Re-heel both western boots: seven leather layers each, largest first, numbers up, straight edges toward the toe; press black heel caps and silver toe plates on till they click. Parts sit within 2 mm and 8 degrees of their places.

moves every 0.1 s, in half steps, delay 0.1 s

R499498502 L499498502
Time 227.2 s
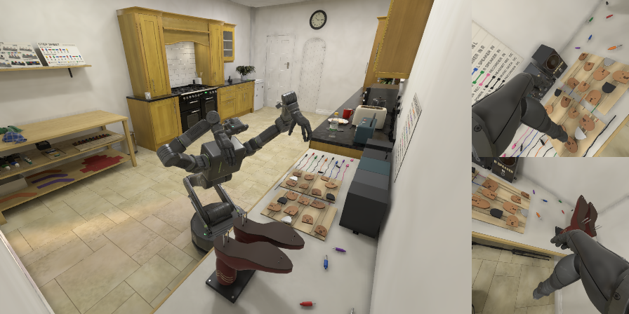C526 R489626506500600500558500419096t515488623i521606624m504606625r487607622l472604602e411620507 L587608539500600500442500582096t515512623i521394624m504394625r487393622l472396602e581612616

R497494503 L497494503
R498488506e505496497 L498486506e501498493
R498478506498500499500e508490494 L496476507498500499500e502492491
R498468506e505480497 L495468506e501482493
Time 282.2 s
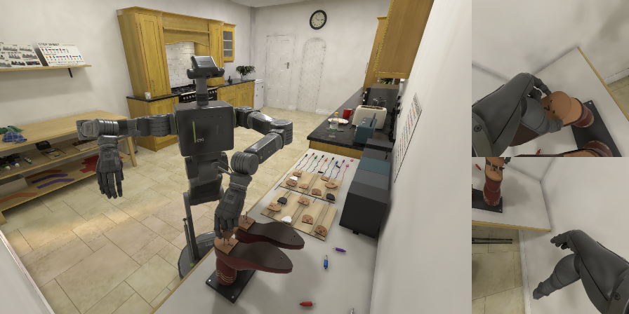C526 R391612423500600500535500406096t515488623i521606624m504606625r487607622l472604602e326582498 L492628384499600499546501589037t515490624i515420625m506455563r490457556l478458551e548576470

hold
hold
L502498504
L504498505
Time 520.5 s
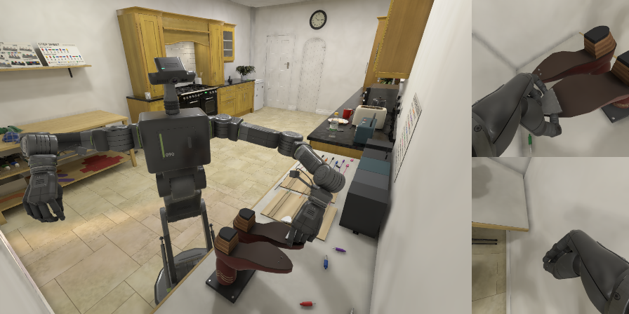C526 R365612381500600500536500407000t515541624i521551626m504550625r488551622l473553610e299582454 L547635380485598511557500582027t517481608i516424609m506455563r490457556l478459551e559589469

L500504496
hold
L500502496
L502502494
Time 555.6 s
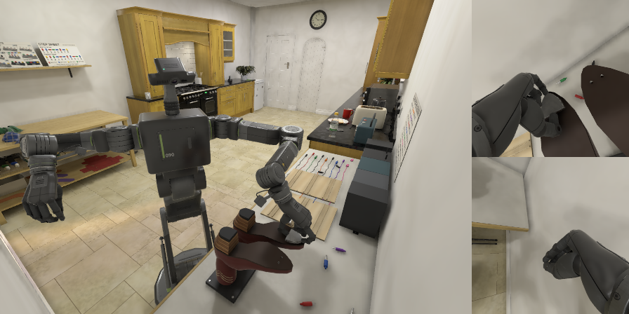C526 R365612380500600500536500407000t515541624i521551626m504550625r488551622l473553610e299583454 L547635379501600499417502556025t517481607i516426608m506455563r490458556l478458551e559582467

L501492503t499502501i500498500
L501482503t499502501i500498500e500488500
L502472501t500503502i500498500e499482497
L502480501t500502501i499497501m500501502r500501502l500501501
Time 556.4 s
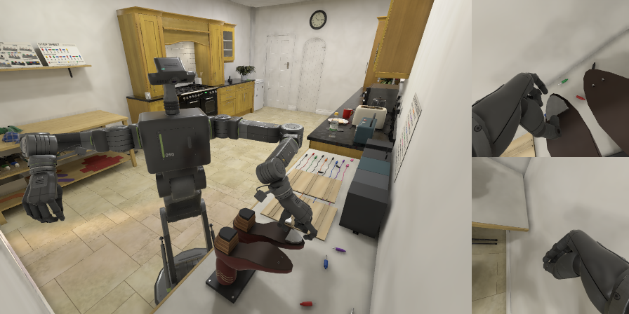C526 R365612380500600500536500407000t515541624i521551626m504550625r488551622l473553610e299582454 L547631380501600499417502556031t516485608i516421609m506457568r490459559l478460554e559580467

Lr500501505
R506498499 Lt500498498i500503498r500500503l500500503
R525500490500496500500 Lt501496498i501505498
R552502478500492500500 L500500500502500501500i501505499
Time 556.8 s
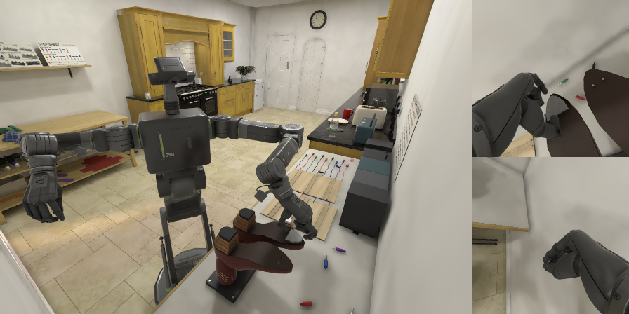C526 R366612380500600500536500407000t515541624i521551626m504550625r488551622l473553610e299582452 L547631380501600499417502556029t516484607i516422608m506457574r490460566l478461558e559580467

R580504463500490500500 L498500499t501495500i501505500
R598504453500488500500 L498500499502502501500t500496500i500505500
R609506451500484500500 Li500505500
R613504453500484500500 L500500500t500498500i500505500
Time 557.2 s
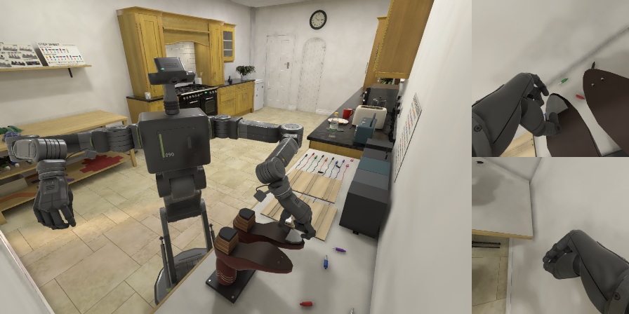C526 R383613372500600500544500410000t515541624i521551626m504550625r488551622l473553610e306579429 L547631380501600500418501557021t517479606i517429607m506457574r490460566l478461559e558580467

R614504458498486499500 L499500502i500505500
R613504463498484499500e574488398 L498500503501502503500t501498500i501505500
R616506469497484501500 L500500504t501497500i501505500
R615504476497484501500 L501500503t501496500i501505500
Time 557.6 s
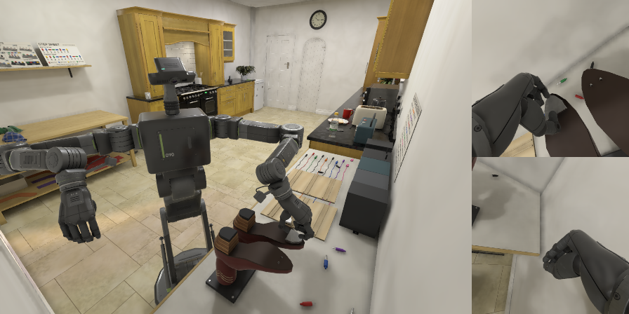C526 R404615364500600501553501415000t515541624i521551626m504550625r488551622l473553610e317577411 L546631379500600500418500557016t517477607i517434608m506457574r490460566l478461559e558580467

R617506484498482499500 L500502504t500496500i500505500
R618504489498482499500 L498502503t500496500i500505500
R618504501498482499500 Lt500496500i500505500
R618506511498482499500e599492449 L499500502t500496500i501505500
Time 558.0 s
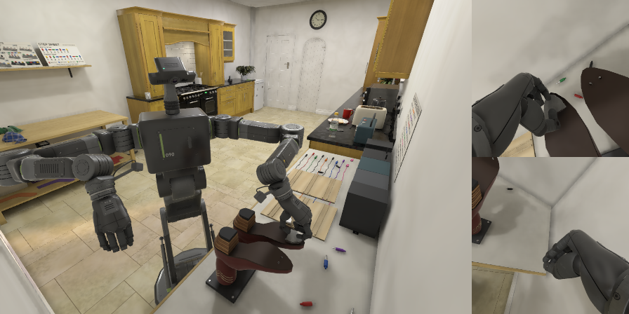C526 R429616359500600500563500423000t515541624i521551626m504550625r488551622l473553610e336576394 L546632379500600500418500558009t517472607i518440608m506457574r490460566l478461559e559580467

R615506523498482499500 L501500503t500496500i501505500
R613504534498482499500 L501500503t500496500i501505500
R609504545500482500500 L499498502t500496500i500505500
R605506555501482498500 L499502502t500496500
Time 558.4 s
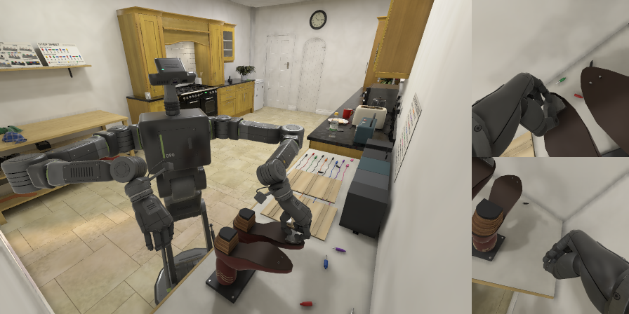C526 R454618363500600500573500432000t515541624i521551626m504550625r488551622l473553610e357575384 L547633379500600500418500558001t517467607i519446608m506457574r490460566l478461559e559581467

R600508563501484498500 Lt500496500
R597506571498484499500 L498498503t500496500
R592504575498484499500 Lt500496500
R587504579498484499500 Lt500495500
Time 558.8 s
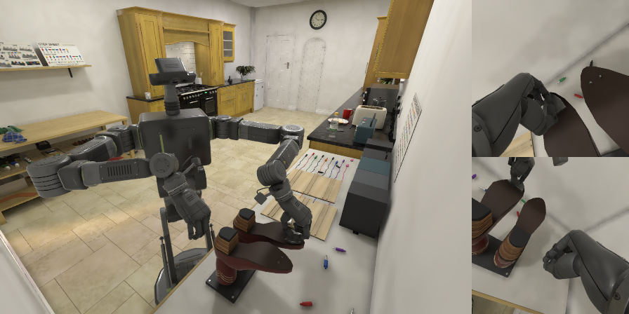C526 R476620375500600500581500442000t515541624i521551626m504550625r488551622l473553610e377576381 L547633379500600500418499558000t517463607i519449608m506457574r490460566l478461559e559581467

R584506584501484498500 Lt500499499
R583506586501484498500 Lt501498498i501503498m500500499r500500498l501500499
R577504584501484498500 Lt501498498m500500497r500500497l501499498
R570504580498486499500 Ll501500497
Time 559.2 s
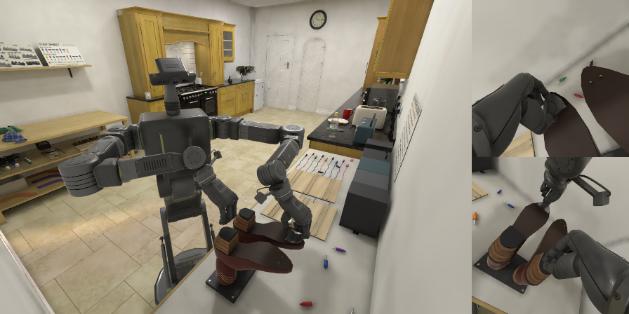C526 R495621392500600500587500451000t515541624i521551626m504550625r488551622l473553610e396576382 L547633380499600500418499558000t517461607i519448608m506457574r490460566l478461559e559581467

R559512568498490499500 Lm500500497r500500497l500500498
R544518554501492498500 Lm500500497l500499498
R523524531501494498500 Lr500499498
R507526511 Lr500499498
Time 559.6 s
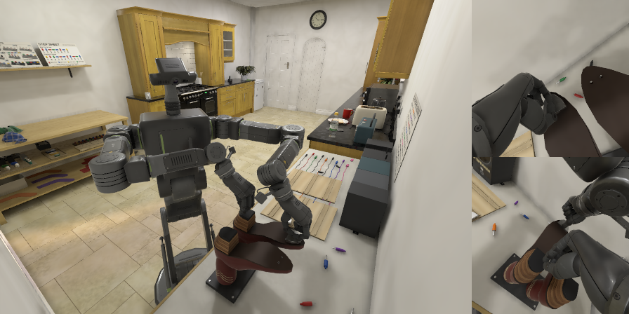C526 R508624407500600500591500459000t515541624i521551626m504550625r488551622l473553610e411577387 L547633380499600500418499558000t518461606i520449608m506457570r490460562l479461556e559581467

R498516503
hold
hold
hold
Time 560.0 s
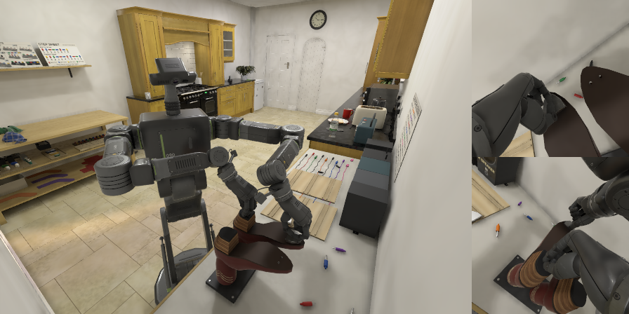C526 R509628408500600500592500460000t515541624i521551626m504550625r488551622l473553610e413579387 L547633380500600500418499558000t518461606i520449608m506457569r490459561l479460555e559581467

Lt500498499i500502499
hold
R494498498 L494496501
R492498497
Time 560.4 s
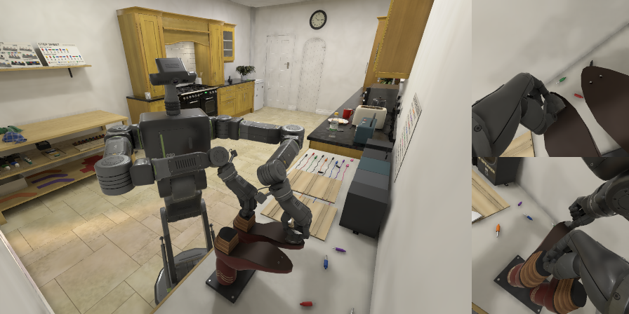C526 R509628408500600500592500460000t515541624i521551626m504550625r488551622l473553610e413579387 L547633380499600500418499558000t518461606i519449608m506457569r490459561l479460555e559581467

hold
R496498502
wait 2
R497500501 Lt500499499i500501499
R497506501
R497512501t501506498i499496498
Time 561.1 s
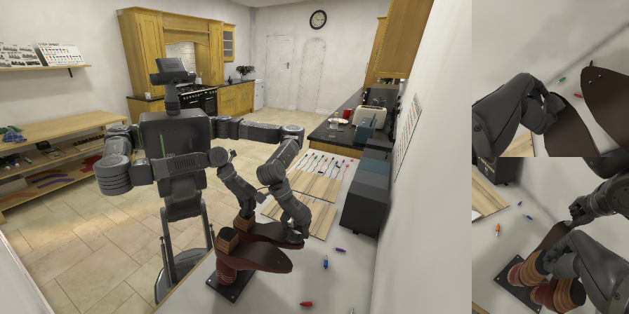C526 R509628408500600500592500460000t515541624i521551626m504550625r488551622l473553610e412579387 L546633380499600500418499558000t518461606i519449608m506457568r490459561l479460555e559581467

R497516501t502516493i499491496m500496498
R497518501t503526488i498485493m500493497
Rt504527487 Lt500498499
Rt504525488
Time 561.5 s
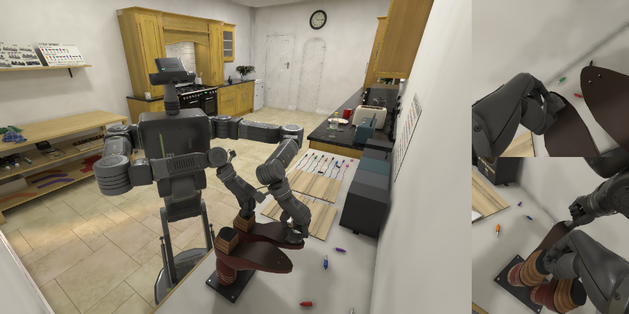C526 R509628408501600500592499460000t514543623i522549625m504549624r488551622l473553610e412579387 L546633380500600500418500558000t517461606i519449607m506457568r490459561l479460555e559581467

Rm501495497
Rt504521489i496490495
hold
R495520508t504520490 L498498503
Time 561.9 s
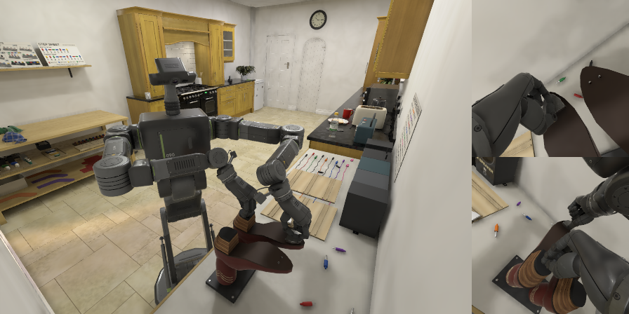C526 R509628407501600500592499460000t514547622i524546624m504548624r488551622l473553610e412579387 L546633380499600500418499558000t517461606i519449607m506457568r490459561l479460555e559581467

R495522508i495493497 L499502502
R493522507i495493497 L497504501
R494524506 L497504501i500502499
Ri498490495 L497504501
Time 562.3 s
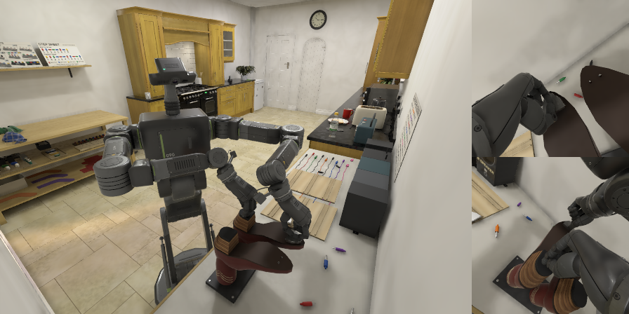C526 R509628409502600500592499460000t513550621i521546624m504549624r488551622l473553610e413580387 L546633380500600500418500558000t517461606i519449607m506457568r490459561l479460555e559581467

R492526497 L498506499
Rt505516492i500491495 L498508499
Rt504508496i502496499m501497500 L498510499t501497498i501503499
Rt502499499i502501501m500500501 L497512501t502490495i502508496
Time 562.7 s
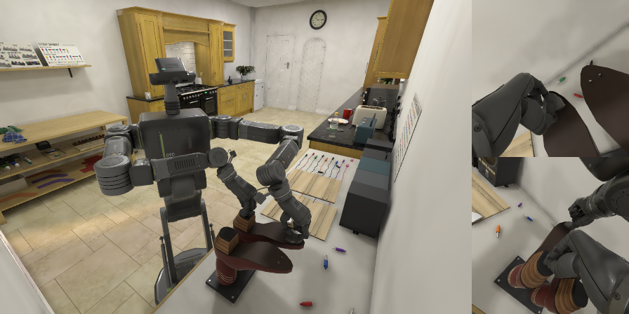C526 R509628409502600500592498460000t512549621i520546624m503549624r488551622l473553610e412580387 L546634380500600500418500558000t517461606i519449607m506457568r490459561l479460555e559581467

Rt500493501i500506502m499502502 L497514501t502485492i502513493m500499498r500499498l500500498
R494526498t500494501i501506502m499502502 L497516501t502485492i503513492m500500497
Rt499494501i502506502 L497520501m500500497r500499497
Rm499503503 L496522500m500500497r499499497l500499498
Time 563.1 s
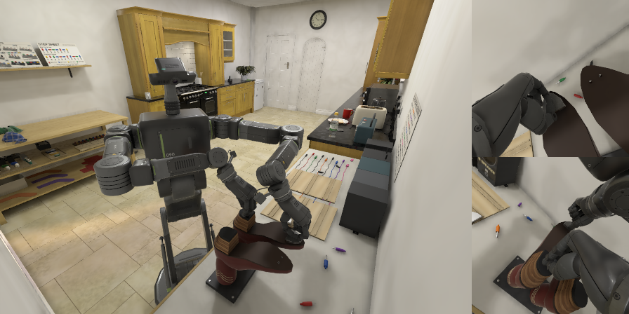C526 R509628409502600500592498460000t513547620i522544623m503549623r488551622l473553610e413580387 L547634380500600499418500557000t518460605i520450606m507456567r490458559l479459554e559582467

R492526497i503507502 L497524501
R492528497t499495501 L497526501m500499498l500499498
Rt498495501i503508503m499504504 L497528501
Ri504508503 L496530500m500499499
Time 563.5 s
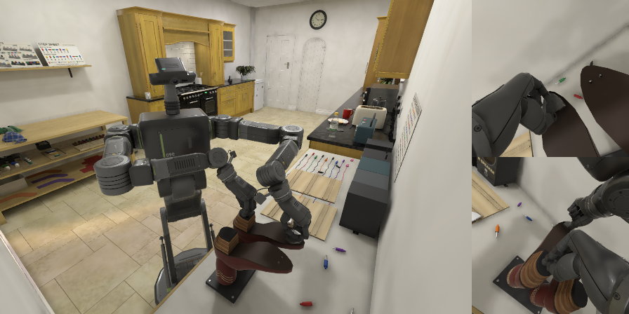C526 R509628408502600499592498460000t513546620i522544623m503548623r488551622l473553610e412580387 L547634380500600498418501557000t518460605i520450606m507456563r490457556l478458551e559582467

R494528498t497495501m498505504 L500500496500500500500
Ri504508503
Rt497495500i504509503m498506504
Rt497495500 Lt502485491
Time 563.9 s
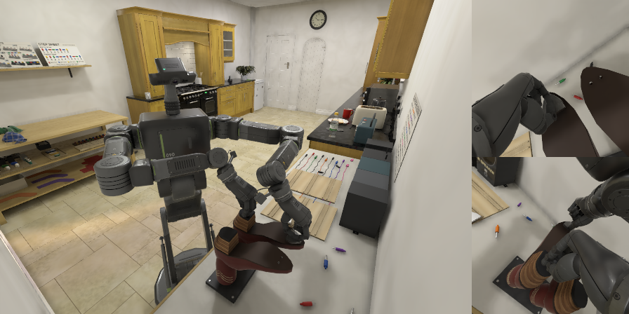C526 R510628408502600500592498460000t513545620i523543623m503547623r488551622l473553610e412580387 L547634379500600497418501557000t518460606i519450607m507455563r490457556l478458551e559582467

Rm498507504
hold
R491516499m497508505 L497490501
R491490499 L497462501
R480468487501502503500 L498442499
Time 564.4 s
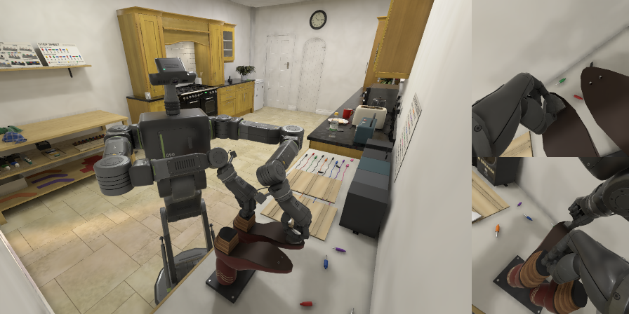C526 R509628408501600500592499460000t512545619i523544624m502547623r488551622l473553610e412580387 L547633379500600498418501557000t517459606i519450607m507455563r490457556l478458551e559582467

R457452459500508500500 L497444501
R434456437500512500500t501508498i500498499m500499499 L493462503
R419476423500514500500t503518494i498491497m500496498 L494478501
R413490417500514500500t505523491i497489495m500494497
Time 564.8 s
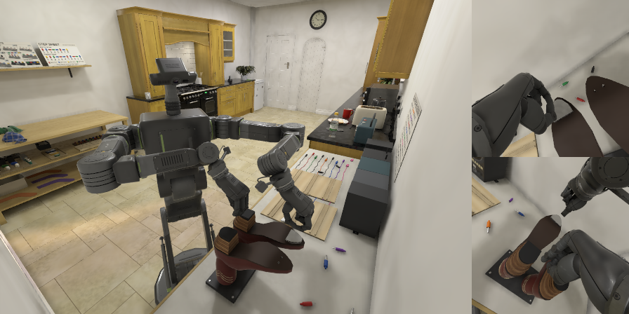C526 R500621398500600500589500455000t511544619i525547625m501553627r488551622l473553610e404575384 L547623379500600498418501557000t517459606i519450607m507455563r490457556l478458551e559578467

R413496417500514500500t504517493
R412496418500516500500t502505498i499499499m500497498 Lt502489493i502510493m500499498r500499498l500499498
R408494421501516503500t500493504i500504502m499501500 Lt501494496i501505496m500499497
R404494427501516503500t499484507i500507503m499503502 Lt500500499i500501499r500499498
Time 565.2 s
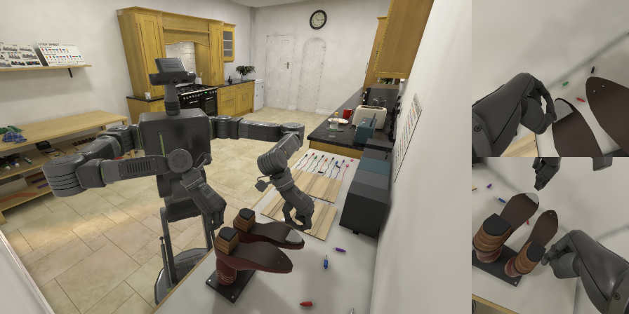C526 R482620381500600500583500445000t513557615i524543623m501551626r488551622l473553610e384575381 L547623379500600498418501557000t518459606i520450607m507454562r490457555l478458550e559578467

R399494431500516500500t499485507i500506502m499503502 Li500500499m500501502r500500501l501501501
R397496438500516500500 Lt500500499m500502505r500501503l501502503
R390496442500518500500 L496498502m500502506r500502504l501502504
R388496453500518500500t501497501 Li501501500r500501504
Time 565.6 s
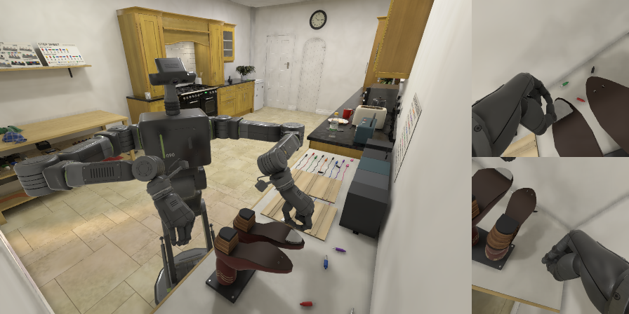C526 R461619366500600501576500435000t511544621i523547624m500554627r488551622l473553610e365576382 L547623379500600498418501557000t517461606i519449607m507456564r490457557l478459551e559578467

R385494465501518503500t502502500i500502501 Lm500500503r500501503l501500502
R383494476501518503500t503512495i500497498m500497498
R381494486500518500500t504522490i499491496m500494497 Ll500500501
R379496497500518500500t503513494i499494497m500496498
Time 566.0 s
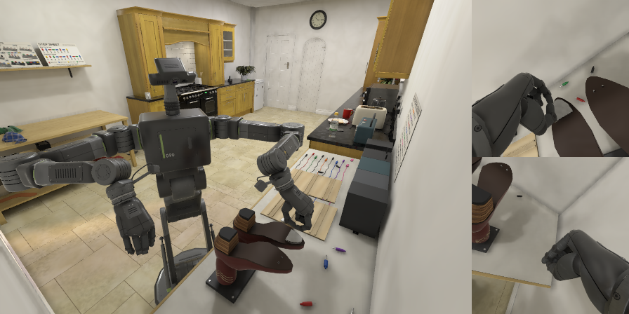C526 R436618359500600501567501426000t512548620i524546624m501553627r488551622l473553610e345577389 L547623379500600498418501557000t517461606i520449607m507456567r490458560l479459554e559578467

R380494507501518503500t501500500i499501501m500499500
R381494517501518503500t499487505i499507502m499503501 Lt501498499i500502499
R382494525500516500500t499487505
R385496532500516500500
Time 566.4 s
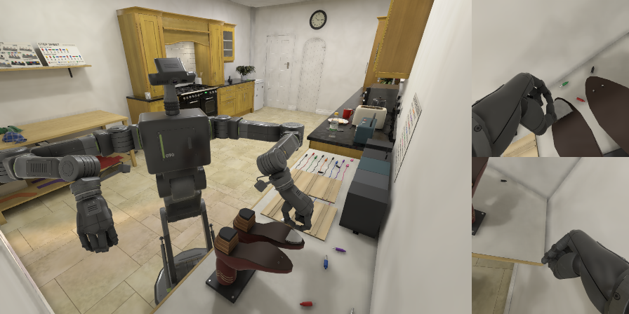C526 R411618361500600501557501418000t513552618i523547624m501553627r488551622l473553610e324578403 L547623379500600498418501557000t517461606i520449607m507456568r490459560l478460554e559578467

R386496539502516501500i501503502
R388496543502516501500t501496502
R390494547501516503500t502507498i499495499m500498500
R392494548501514503500t504519492i498489495m500495498
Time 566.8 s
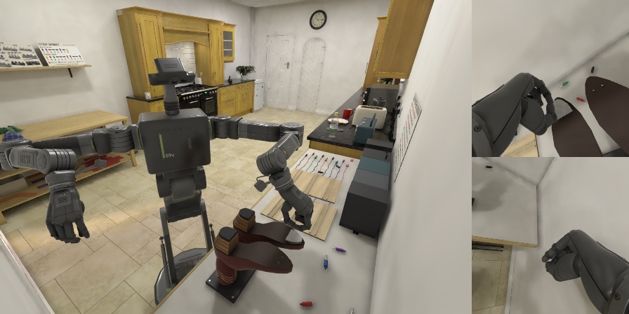C526 R387617368500600501547501412000t512542622i524550626m500554627r488551622l473553610e308579424 L546623379500600498418501557000t518461606i520449607m507456568r490459560l478460554e559578467

R398496549502514501500t504523489i497487494m500494497e460512619
R409496542502512501500t504516492i498490495m500496497e474516609 Le499494497
R431496534500510500500t501501500i498500500m500499499
R458496521t500489506i499505502m499502502 L503496499500500500500
